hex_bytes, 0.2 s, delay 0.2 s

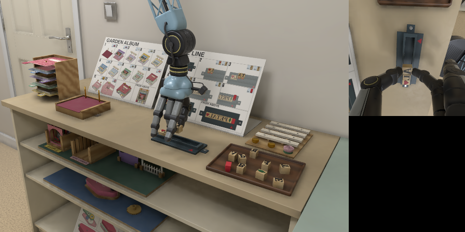R 18 431 1018, 0 100 0, -55 0 -84, 20, tips 0 -22 175, 30 103 173, 0 21 177, -30 95 177. Camera 1302, 1 37 93, 100 -2 0

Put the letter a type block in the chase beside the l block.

80080280980380D818F6C800800800800800800800800800800800800
